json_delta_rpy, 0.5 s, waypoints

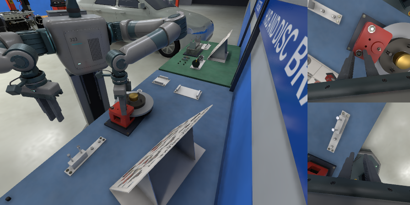R 419 -271 178, 0 0 -100, -73 -68 0, 28. L 503 -1 133, 0 0 -100, -85 53 0, 26. Base. Camera 1006 -225 607, -60 50 -62, 62 78 2

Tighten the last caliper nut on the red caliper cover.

{"right": {"position": {"x": 0.0, "y": -0.1, "z": 0.0}, "rotation": {"roll": -0.1, "pitch": 0.0, "yaw": 0.0}}, "left": {"position": {"x": -0.6, "y": -0.1, "z": 0.2}, "rotation": {"roll": 0.1, "pitch": 0.1, "yaw": -12.6}, "grip": 0.00}, "base": {"forward": -0.1, "left": 0.1, "turn_left": 0.0}}
